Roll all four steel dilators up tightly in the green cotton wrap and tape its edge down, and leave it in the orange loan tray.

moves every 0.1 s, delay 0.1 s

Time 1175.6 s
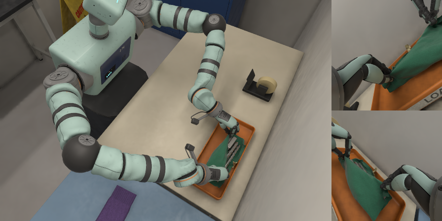C558 R549706315520593531597486481000t509541604i517537604m501543608e451637305 L566710353532593482418537544000t512467605i521460605m503461606e547653442

hold
L499498501500499499500
L499499501500499498500
L499499501501499498500
L500498501501499498500
L499498501500499498500
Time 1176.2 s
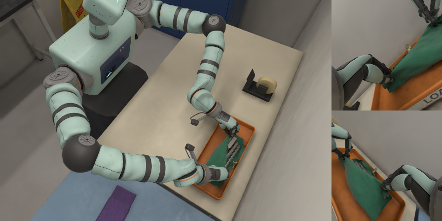C558 R549706315520593531597486481000t509541604i517537604m501543608e451637305 L566710353534592483419538544000t512467605i521460605m503461606e546653441

L499499501500499498500
L499499501501499498500
L499498501501499498500
L499498501501499498500
L500499501501499498500e498499495
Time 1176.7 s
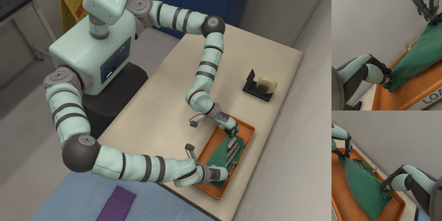C558 R549706315520593531597486481000t509541604i517537604m501543608e451637305 L566710353538591485419541543000t512467605i521460605m503461606e546654439

L500499501500499498500
L499498501500499498500
L499498501501499498500
L499499501501500498500
L499499501501500498500
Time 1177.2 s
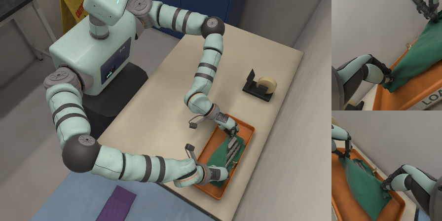C558 R549706315520593531597486481000t509541604i517537604m501543608e451637305 L566710353542590487420543542000t512467605i521460605m503461606e545653438

L499499501501499498500
L499498501500499498500
L499498501500499498500
L500499501501499498500
L500499501501499498500
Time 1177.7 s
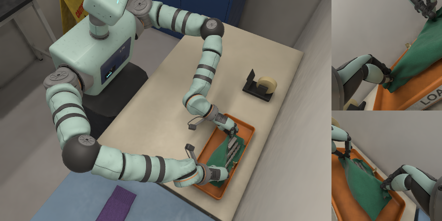C558 R549706315520593531597486481000t509541604i517537604m501543608e451637305 L566710353545588489421546542000t512467605i521460605m503461606e544654436

L499499501501499498500
hold
L499499501500499498500
L499499501500499498500
L499499501501499498500
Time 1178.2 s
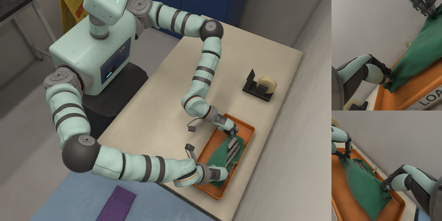C558 R549706315520593531597486481000t509541604i517537604m501543608e451637305 L566710353548587491422548541000t512467605i521460605m503461606e543655434

hold
L499498501500500498500
L499498501500499498500
L500499501501499498500
hold
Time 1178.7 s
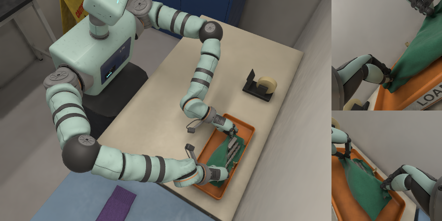C558 R549706315520593531597486481000t509541604i517537604m501543608e451637305 L566710353551585493423550540000t512467605i521460605m503461606e543655433

L499499501500499499500
L499498501500499498500
L499498501
L499499501501500499500
L499499502501499499500
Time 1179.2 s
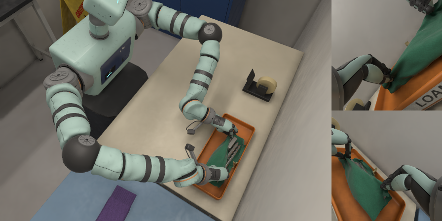C558 R549706315520593531597486481000t509541604i517537604m501543608e451637305 L566710353554584494424551540000t512467605i521460605m503461606e542656432

L499499501501499498500
hold
L499498501500499499500
L500498502500499498500
L500499502
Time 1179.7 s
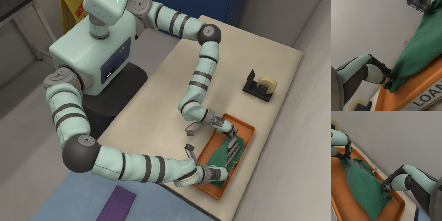C558 R549706315520593531597486481000t509541604i517537604m501543608e451637305 L566710353555583496424552540000t512467605i521460605m503461606e542656431

L499499501500500499500
L499499501501499499500
hold
L499499501500500499500
L499499501500500499500
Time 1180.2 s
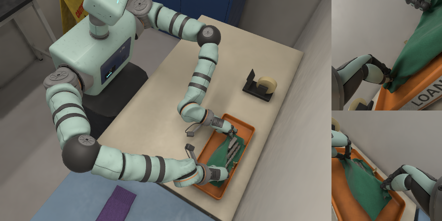C558 R549706315520593531597486481000t509541604i517537604m501543608e451637305 L566711353557582498425553540000t512467605i521460605m503461606e541657430

L498499502500499499500
L498500502500499499500
L499500502501500499500
L499500502501500499500
L498500502
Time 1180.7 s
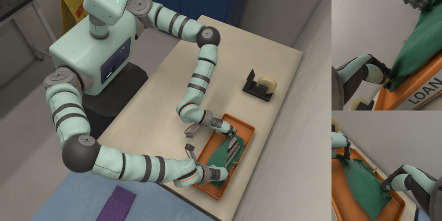C558 R549706315520593531597486481000t509541604i517537604m501543608e451637305 L565711353559581499426554539000t512467605i521460605m503461606e541658429

L498500503500499499500
L497500503e498500497
L497501503
L497500503
L498500502
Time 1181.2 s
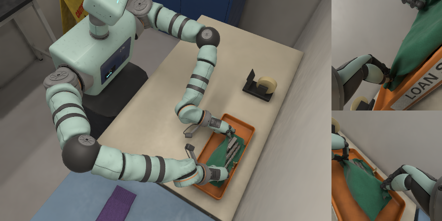C558 R549706315520593531597486481000t509541604i517537604m501543608e451637305 L564712354560580500426555539000t512467605i521460605m503461606e540658429

hold
hold
hold
L501498501500501500500
L502497500500501501500
L503497499
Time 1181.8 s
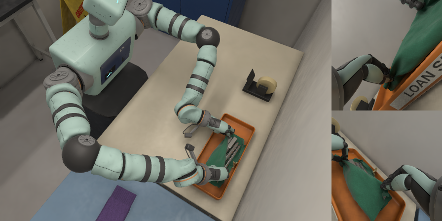C558 R549706315520593531597486481000t509541604i517537604m501543608e451637305 L564712354560580500426555540000t512467605i521460605m503461606e540658429

L503498499500500501500
L502498500500501502500
L502498500
L503498500500500501500
L503499500500500502500t502482493i496509496
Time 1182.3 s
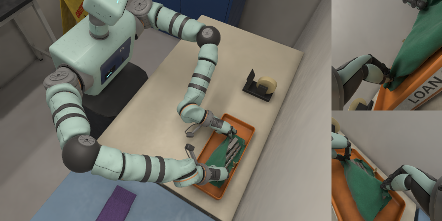C558 R549706315520593531597486481000t509541604i517537604m501543608e451637305 L566712353557582499425553541000t512467605i521460605m503461606e541657429

L503498500500501502500t502487495i496506497m500505497
L502498500t501489497i497505498m500504498
L502499499500501501500
L502499499t502489497
L501498501499500501500i498508497
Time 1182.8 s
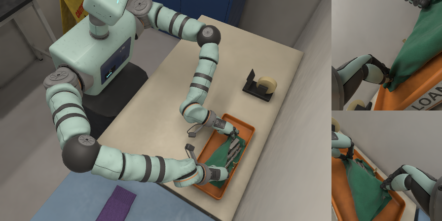C558 R549706315520593531597486481000t509541604i517537604m501543608e451637305 L567712352555583499424551542000t511467605i519458605m503460606e541657430

Lt502488496
Lm501505497
Lt502487495
Li499509496
hold
Lt502486495m501506497
L500499502
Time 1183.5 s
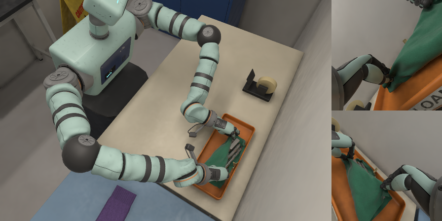C558 R549706315520593531597486481000t509541604i517537604m501543608e451637305 L568712352554584498424550541000t512467605i519459605m503460606e541657430

Lt502485495
Li497509496
hold
Lt502484495i497510496
hold
Lt502488496i499507497m501503498
L500498501t502502499i500494501m501491500
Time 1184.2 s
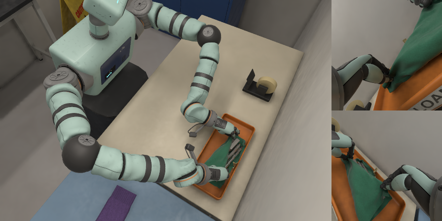C558 R549706315520593531597486481000t509541604i517537604m501543608e451637305 L568712352554584498424550541000t511467605i518458605m502460606e541657430

Lt502517499i500481501m500477500
L501497500t502522499i500474500m500475499
L501496500t501524499i500476499m501481499
L501497500t501522499i500486498m501489499
L502498500t502519499
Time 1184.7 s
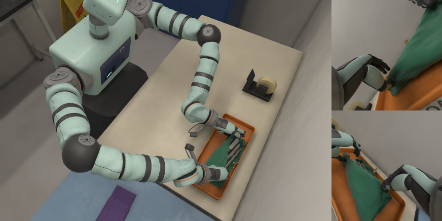C558 R549706315520593531597485481000t509541604i517537604m501543608e451637305 L568710352554584498424550541035t511483604i518434606m503435605e541656430

L502498499t503514499i500499500
L502497499500500500500t501501500
L501496500t500494501
L501495501t499492501
L501496501
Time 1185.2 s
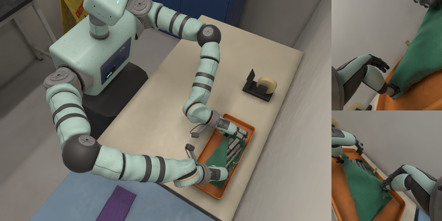C558 R549706315520593531597486481000t509541604i517537604m501543608e451637305 L570710351554584498424550541049t513493604i518432606m503432605e541656430

L500497501500500501500
L499497502500500502500
L498496503500501502500
L498496503500501503500
L498496503500501503500
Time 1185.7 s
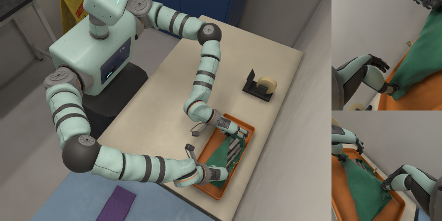C558 R549706315520593531597486481000t509541604i517537604m501543608e451637305 L570709351552586498423548542046t513490604i518432606m503432605e541655431

L497496503500501503500
L497496503499500503500
L498496502499500503500e500496501
L498496502500501503500
L498496503500501503500
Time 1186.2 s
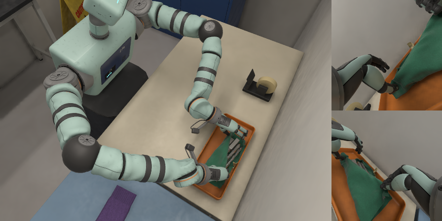C558 R549706315520593531597486481000t509541604i517537604m501543608e451637305 L569707351547588497421544543046t513490604i518432606m503432605e542653433

L498497503500501503500
L498496502500501503500
L498496502500500503500
L499497503500500504500
L499497503501501504500
